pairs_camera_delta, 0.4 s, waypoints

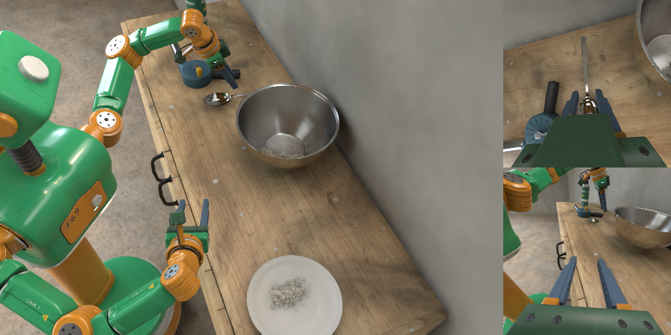R -128 83 920, -2 -50 86, 100 -2 1, 40. L -55 -250 1177, 38 40 83, 26 82 -51, 32. Camera 878, 0 -60 -80

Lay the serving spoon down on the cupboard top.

R: position x=+0 y=+0 z=+0 | L: position x=-30 y=-3 z=-35 rotation rx=-0.1 ry=-0.1 rz=+0.1
